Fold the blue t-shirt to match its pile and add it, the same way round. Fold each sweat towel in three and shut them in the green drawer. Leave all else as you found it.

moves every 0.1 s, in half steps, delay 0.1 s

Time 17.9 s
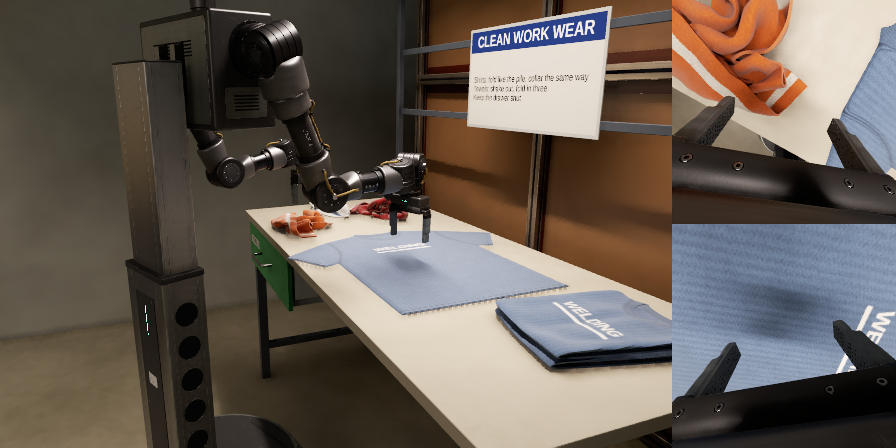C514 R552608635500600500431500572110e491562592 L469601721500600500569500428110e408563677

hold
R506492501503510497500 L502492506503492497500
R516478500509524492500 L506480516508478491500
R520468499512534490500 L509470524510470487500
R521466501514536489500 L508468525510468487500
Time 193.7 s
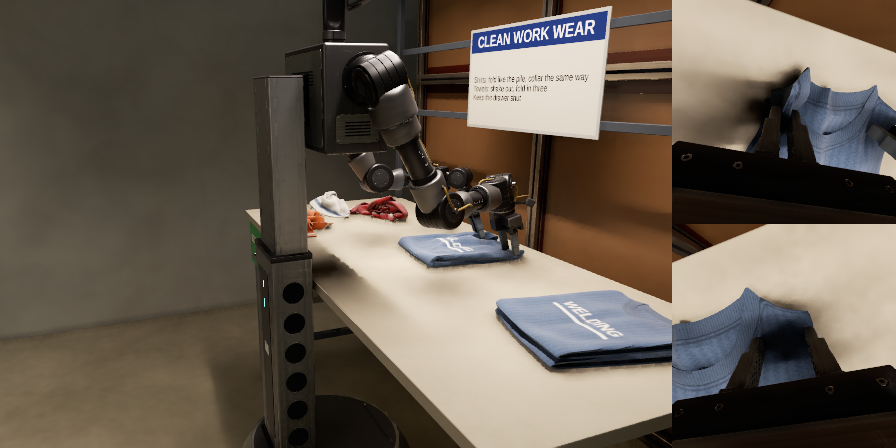C514 R633624651524597507528500404047e566577593 L621625694532592477527468409010e531573700

R500508500
R500508500
R500508500
hold
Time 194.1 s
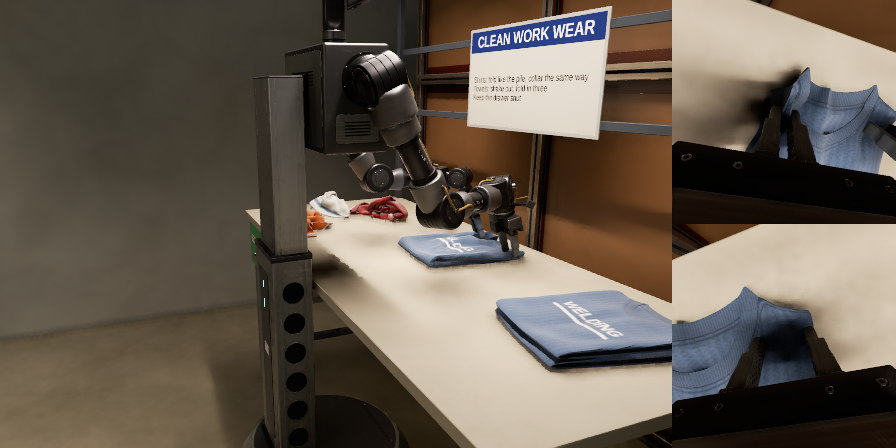C514 R633626651524597507528500404047e566577593 L621625694532592477527468409010e531573700

R500508500
R500508500498498501493
R500508503
R499508506498500501490
R498508504498502501494
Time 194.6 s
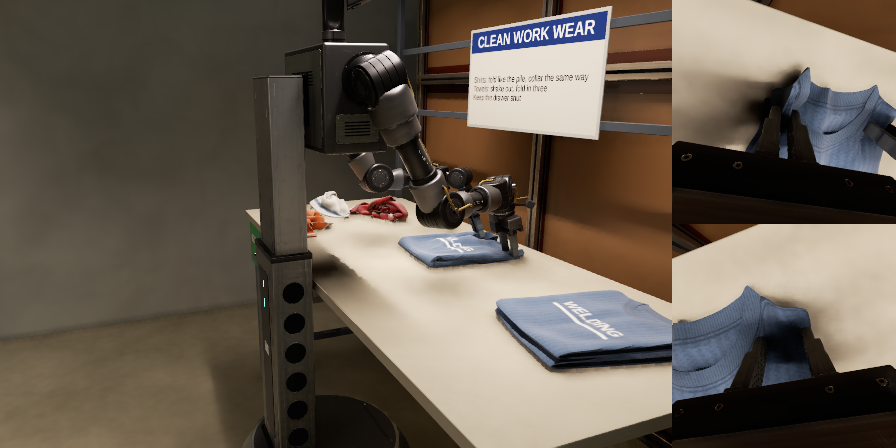C514 R633626651524597507529500404038e567577593 L621625694532592477527468409010e531573700

R498508504500500500490
R498508504
R500510503498500501495
R500508503
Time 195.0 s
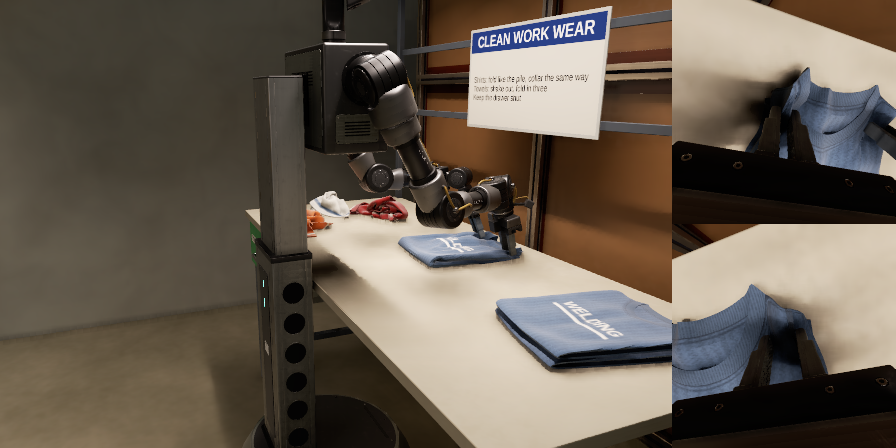C514 R633626653524597508529501404024e567577594 L621625694532592477527468409010e531573700

R500508503498500501493
R499508506
R498508504500500500493
R498510504
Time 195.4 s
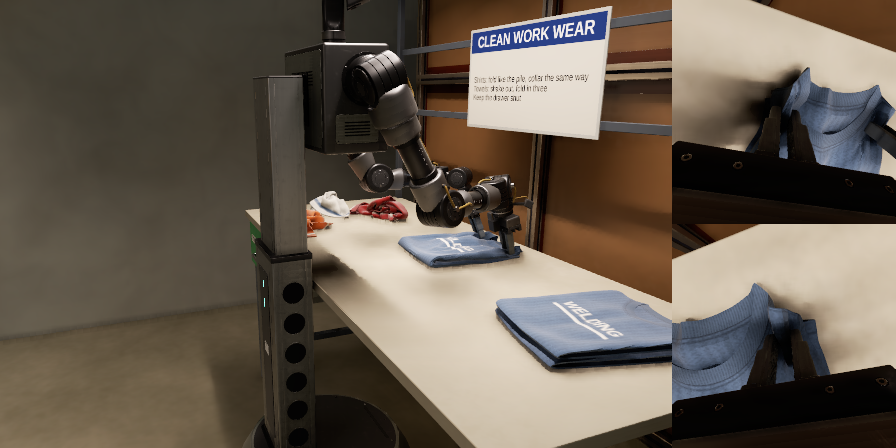C514 R632626654523597508529501404012e567576595 L621625694532592477527468409010e531573700

R500508503497500500494
R500508503497500500494
hold
hold
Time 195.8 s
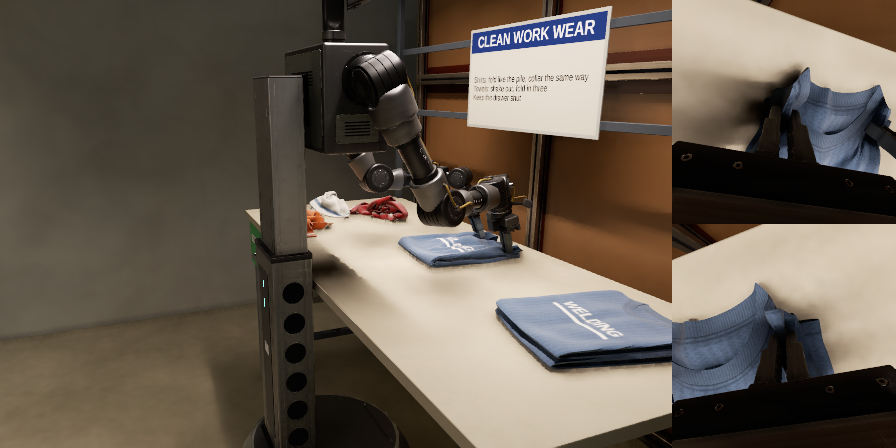C514 R632626654524597507529500404007e567576595 L621625694532592477527468409010e531573700

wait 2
R499498498504500499500 L500492500502500499500
R499488498509502498500 L500482500505498496500
R499480498510502497500 L500476500506498495500
R499476498510500497500 L499476498506498495500
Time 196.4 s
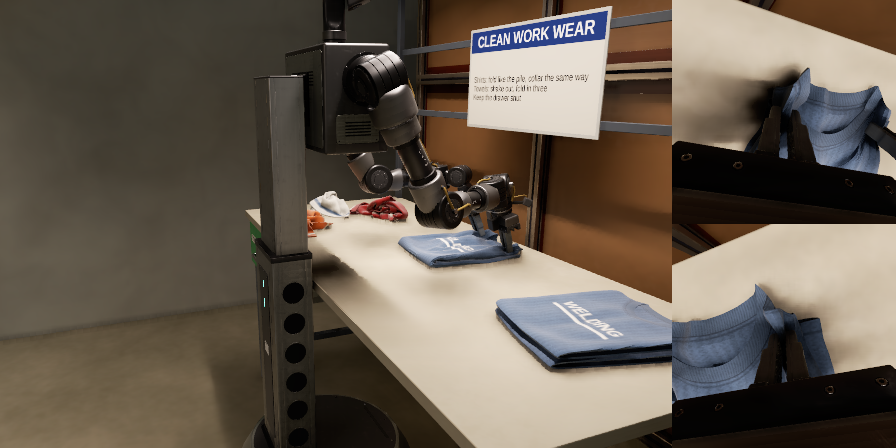C514 R632625654525596510528502404007e566577594 L621623694533592479527469409010e530573700

R497474500512500495500 L499476498507498496500
R499474498512502495500 L497476500507498496500
R497476500510502497500 L498476501508500494500
R499474498510500497500 L499476498508500494500
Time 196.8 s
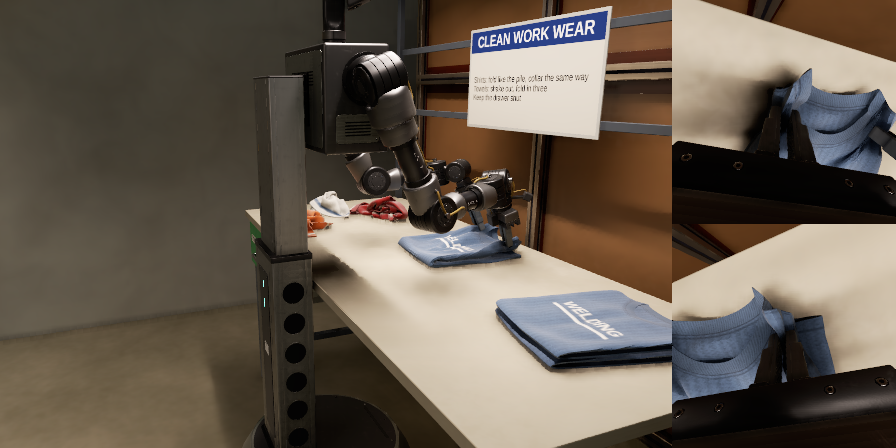C514 R632619654528594518528510404007e561579594 L621617694537592485527474408010e528575699

R499474498510500497500 L500476500506498495500
R499474498512502495500 L497476500507498496500
R497474500512502495500 L497476500507498496500
R496478498510500497500 L497478500506498495500
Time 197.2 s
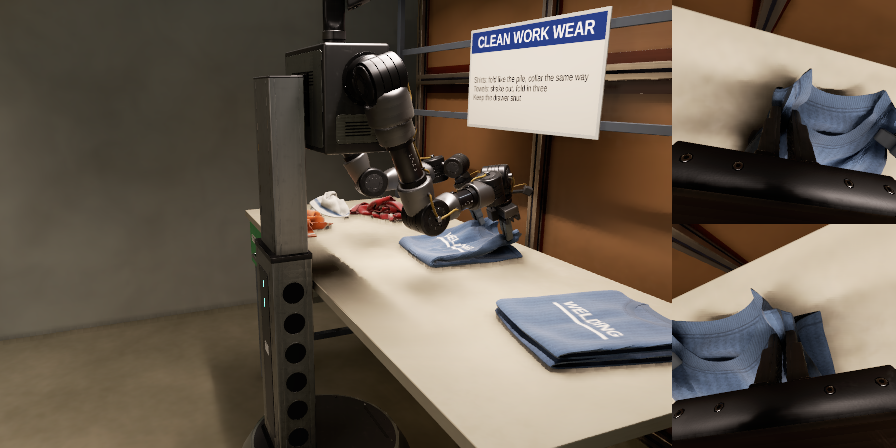C514 R631613654530592525527517405007e557580595 L620612694540591490527478406010e526576698

R499486498506500498500 L498486501
R500494500 L498496501502500499500
hold
L502500499
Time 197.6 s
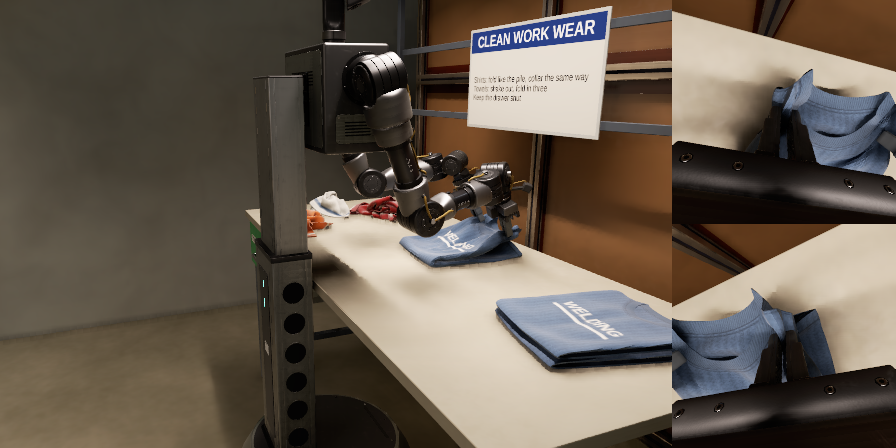C514 R631611654532590529528520406007e554581596 L620610694542590493528479406010e525576699

hold
hold
hold
L499498498
hold
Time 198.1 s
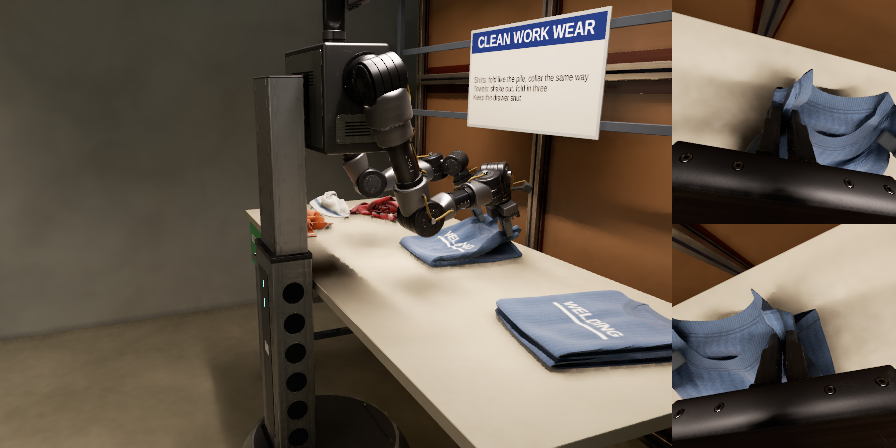C514 R631611654532590529528520406007e554581596 L620610694542590493528479406010e525576699

hold
hold
hold
R501512502494500502500 L501512502494500502500
R503526503488498505500 L501526502488502505500
